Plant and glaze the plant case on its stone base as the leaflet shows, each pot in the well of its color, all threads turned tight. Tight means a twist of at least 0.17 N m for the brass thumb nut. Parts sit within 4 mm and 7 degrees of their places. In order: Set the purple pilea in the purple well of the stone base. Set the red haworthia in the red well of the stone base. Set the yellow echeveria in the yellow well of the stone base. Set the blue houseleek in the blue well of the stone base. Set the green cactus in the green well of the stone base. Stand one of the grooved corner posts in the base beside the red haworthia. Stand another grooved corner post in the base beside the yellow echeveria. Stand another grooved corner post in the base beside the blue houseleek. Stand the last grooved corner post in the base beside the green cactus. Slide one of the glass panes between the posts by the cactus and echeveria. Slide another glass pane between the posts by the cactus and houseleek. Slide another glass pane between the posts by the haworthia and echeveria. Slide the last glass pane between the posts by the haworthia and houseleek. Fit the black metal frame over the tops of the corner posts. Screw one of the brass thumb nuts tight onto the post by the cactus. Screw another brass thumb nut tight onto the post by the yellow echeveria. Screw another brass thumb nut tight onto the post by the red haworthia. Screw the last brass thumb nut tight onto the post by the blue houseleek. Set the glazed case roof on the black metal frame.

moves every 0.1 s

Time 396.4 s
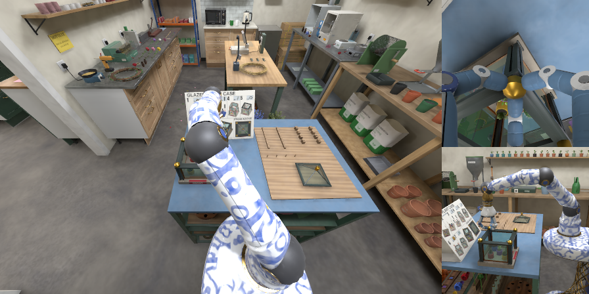C549 R490641385499600501547501412019t500482632i515508632m484509632e493562304 E500549

R500499499500498500500t500501499i498499499m503499499
R500499499500492500500t500499500i501500500m501500500
R500499499500473500500t500499500i501500500m499501500
R500499499500453501500t500498500i502501500
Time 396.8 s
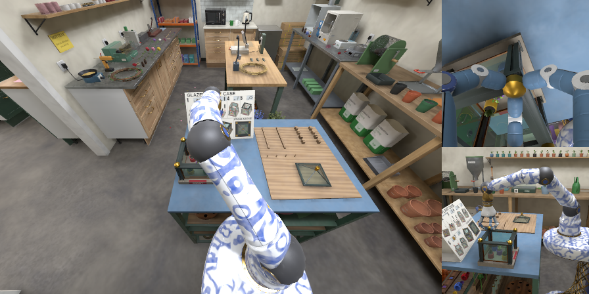C549 R490641384499600500569501428023t500480632i516508633m483509633e494561305 E500549

R500500500501443501500t500498499i502501499m498501499
R500500500501441501500t500497499i503501499m497502499
R500499500501441500500
R500499500501441500500t500499500i502501500
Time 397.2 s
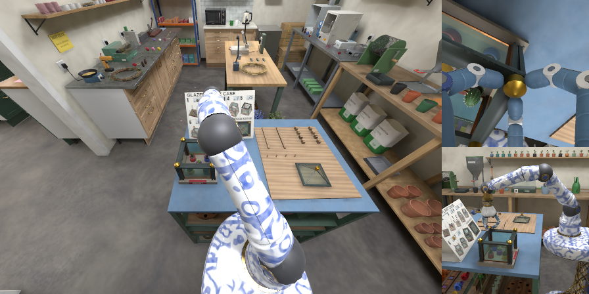C549 R490641385499600501600501507029t500477631i519510632m481511632e500558306 E500549

R501500499501441501500t500500501m499501501
R501500500500441501500i501502501e511495503
R500499500500441500500t500500501
R499499500501441500500
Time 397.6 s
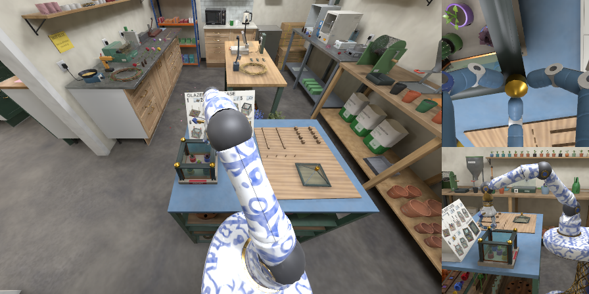C549 R490641384499600500558500582030t500477632i520511632m480512633e505556307 E500549

R500499500501441501500
R501499500500441501500
R500500500500441500500
R500500500501442500500
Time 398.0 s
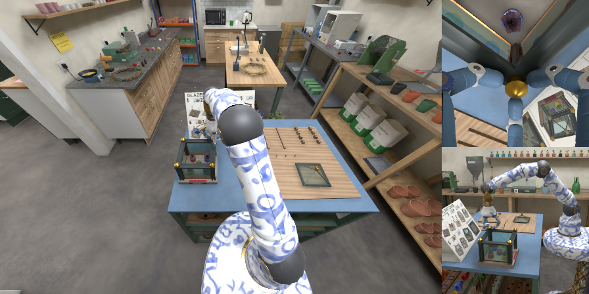C549 R490641384499600500484500599031t500477633i520511633m480512633e510554309 E500549

R500500500501442501500
R500499500500441500500
R500500500500441500500e508500503
R500500500500441500500
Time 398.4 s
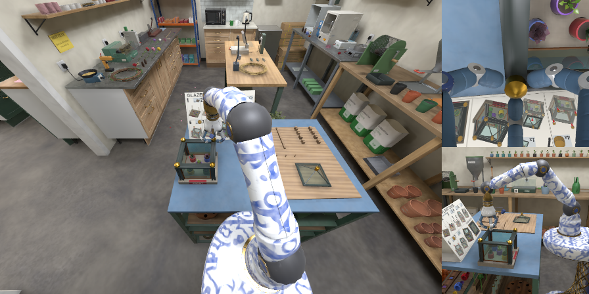C549 R490641384499600500414499551031t500477633i520511633m480512633e515553310 E500549

R500500500501441500500
R501499500501441501500
R500499500500441501500
R500500500500441500500
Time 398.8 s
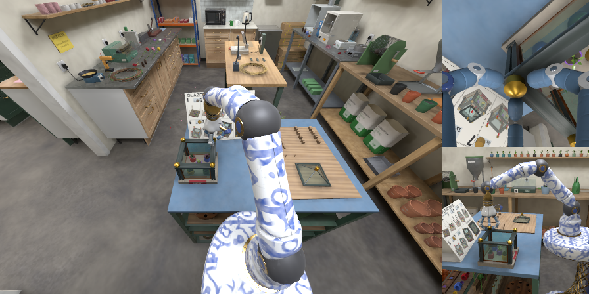C549 R490641385499600500410499456031t500477633i520511633m480512633e520553312 E500549

R500500500501442500500
R501500500501442500500
R501499500501441500500
R500500500500445500500
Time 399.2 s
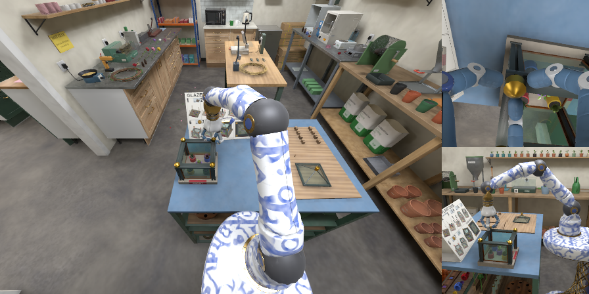C549 R490641385499600500466500406031t500477633i520512633m480512633e525554314 E500549

R500500500500465500500e503501501
hold
hold
hold
R500500500500500500500
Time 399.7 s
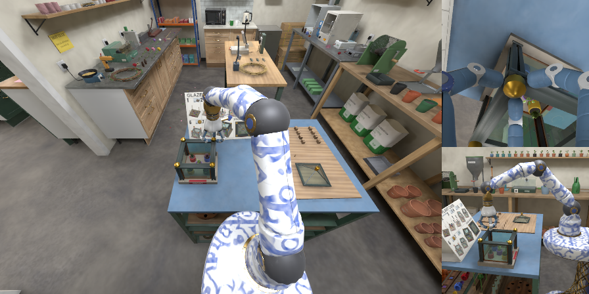C549 R490641385499600500496500400031t500477633i520512633m480512633e526554315 E500549

hold
R500499500500501500500t500505500i496498500m504497500
R500499500500502500500
R500500500500503500500t500505500i496497500m504497500
R500500500500504500500t500499500i496497500m505497500
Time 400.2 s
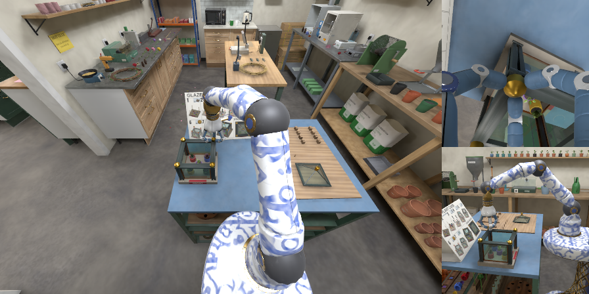C549 R490641385499600500494500400023t500481633i517510633m483510633e526554315 E500549

R500500499500517500500i498499500m500500499
R500500499500538500500t500502498i495498497m505497497
R500500500500553500500t500507496i491496493m509494493
R501500501499558500500t500510494i488494491m513492491
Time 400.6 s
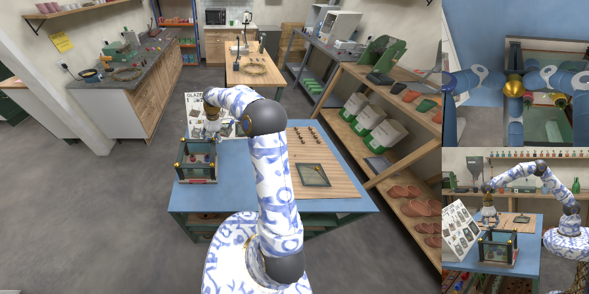C549 R490641384499600501447500415021t500481632i515508632m485510632e523553313 E500549

R501500500499559500500t500509495
R501499500500559500500m511492492
R501499500500559500500
R501499500499560500500
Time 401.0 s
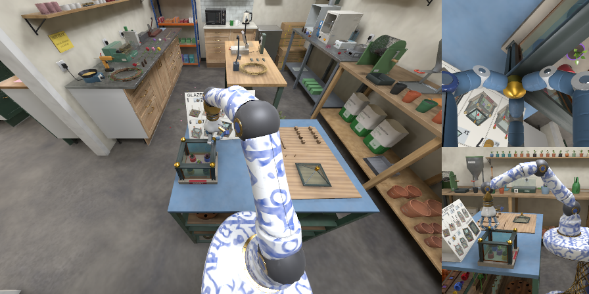C549 R490641384499600501401499486019t500482632i515509631m485510632e519553312 E500549

R501499500499559500500
R501499500499559500500
R501499499499559500500e486501495
R502499499499559499500
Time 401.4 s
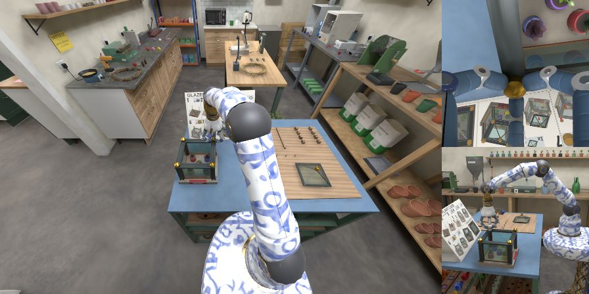C549 R490641384498600500427499568019t500482632i515509632m485510632e514554310 E500549

R502499499499559499500
R502499499499559500500
R502499499500559500500
R501499499499558499500
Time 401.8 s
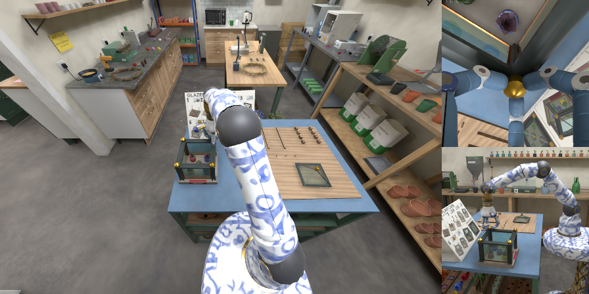C549 R490641385499600501505500600019t500482632i515509632m486510632e509554308 E500549

R501499498499559500500
R501499498499559500500
R501499498499559499500
R501499498499559499500e485505495
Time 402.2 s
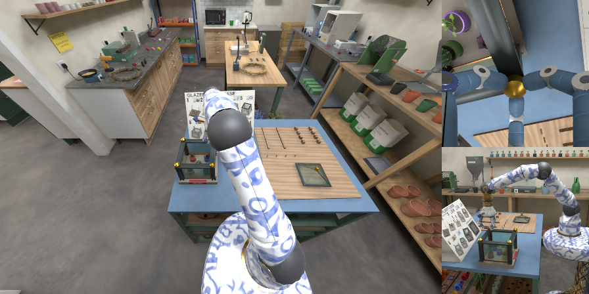C549 R490641385499600500580501560019t500482632i515509632m486510632e504556307 E500549

R501499498499559500500
R501499498499559500500
R501499499499559499500
R501499499499559499500
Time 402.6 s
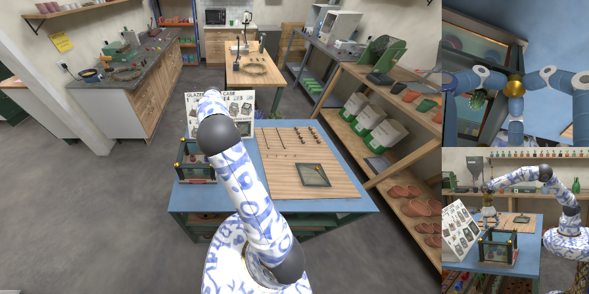C549 R490641385499600500597501476019t500481632i515508631m486509632e498558306 E500549

R501499499499559500500
R501499499499559500500i490494494e484509497
R500499499499546499500
R500499499500522499500
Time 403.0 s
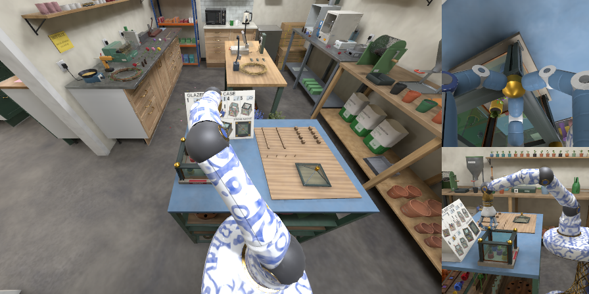C549 R490641384499600500550501413019t500481632i515508631m486509632e493562305 E500549

hold
hold
R501499500500497500500t500507496i492496496m508495494
R500499500500492500500t500502499i497499499m503498498
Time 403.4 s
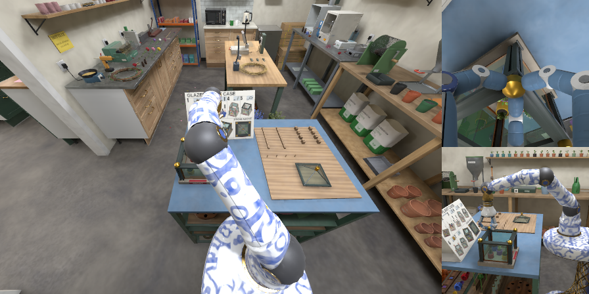C549 R490641384499600500547501412019t500481632i515508631m485509632e492562304 E500549

R500499500500473501500t500499500i501500500m500501500
R500499500500452501500t500498500m499501500
R500499500501443501500t500498500i502500500m499501500
R500500500501441501500t500498500i502501500m498501500
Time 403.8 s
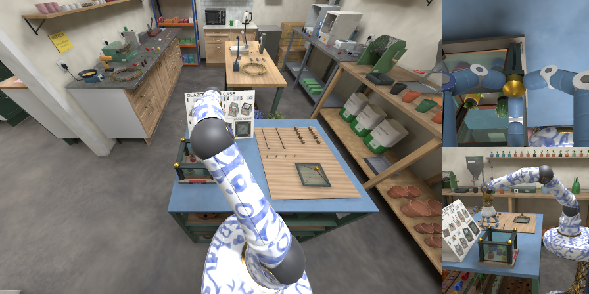C549 R490641385499600500588501453023t500479632i516509632m484510633e496559305 E500549

R500499499501440500500t500497499i503501499m498502499
R500499500501441500500t500498500i503501499
R500499500501441501500m498501500
R500500500501441501500i501501500
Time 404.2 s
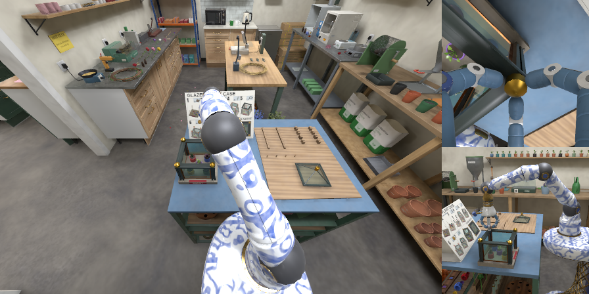C549 R490641385499600501592501539029t500476632i519510631m482512632e503556307 E500549

R501500500500441500500i500501501
R500500500500441500500i500501501m499500500e509498503
R500499500501441501500m499500500
R500499500501441501500
